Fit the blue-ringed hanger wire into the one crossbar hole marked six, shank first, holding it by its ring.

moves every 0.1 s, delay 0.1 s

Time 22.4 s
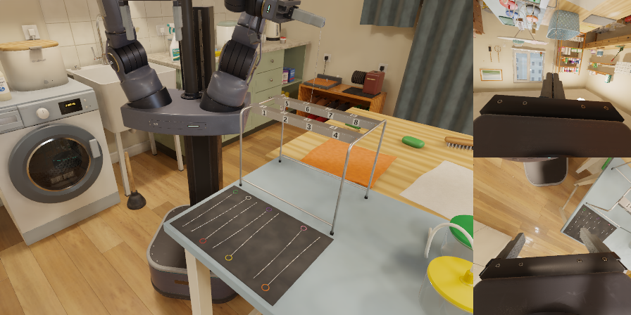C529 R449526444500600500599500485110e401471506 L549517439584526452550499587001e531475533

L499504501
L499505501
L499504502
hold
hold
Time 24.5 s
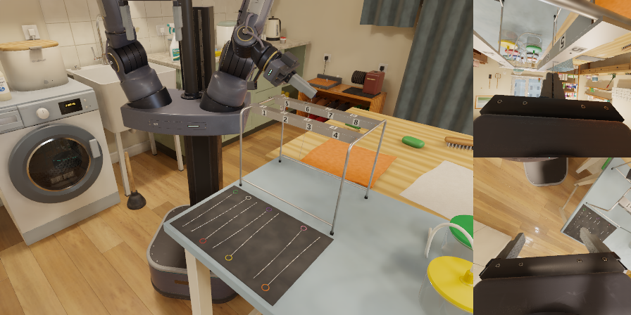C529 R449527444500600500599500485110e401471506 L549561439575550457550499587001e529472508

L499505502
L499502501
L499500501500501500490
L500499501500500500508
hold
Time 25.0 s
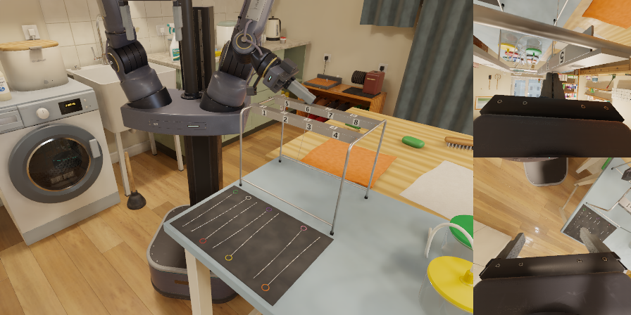C529 R449526444500600500599500485110e401471506 L548564439575550457550499586001e528472506

hold
hold
hold
hold
L499499501500500500528
hold
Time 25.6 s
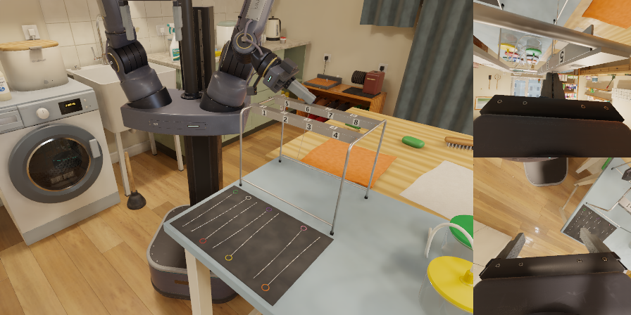C529 R449526444500600500599500485110e401471506 L549564439575550458550499587015e528472506

hold
hold
L498496503
L495490504
L489479507
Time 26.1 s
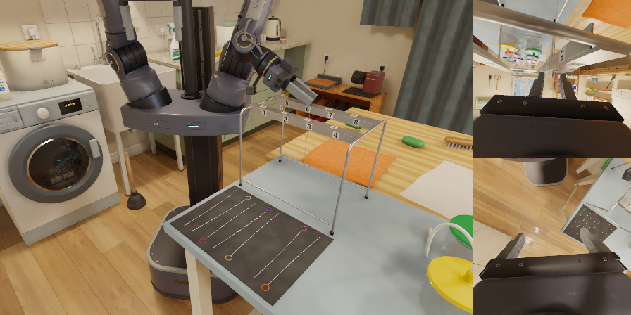C529 R449527444500600500599500485110e401471506 L548562439575550457550499587029e529472508

L483467510
L481462512
L482464511
L487474508
hold
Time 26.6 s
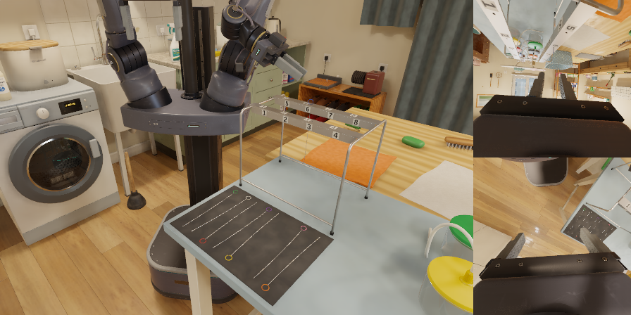C529 R448526444500600500599500485110e401471506 L540546444575550457550499587029e531473524

hold
hold
L499499501
hold
hold
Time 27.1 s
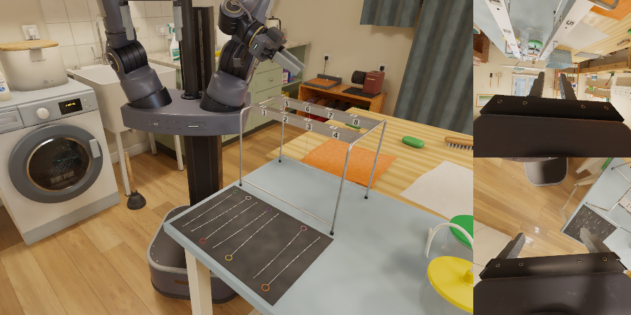C529 R449526444500600500599500485110e401471506 L539545444575550458550499587029e531473525

hold
hold
hold
hold
hold
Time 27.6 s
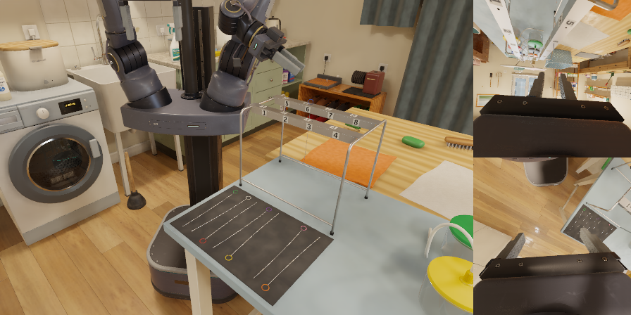C529 R449526444500600500599500485110e401471506 L539545444575550458550499587029e531473525

done
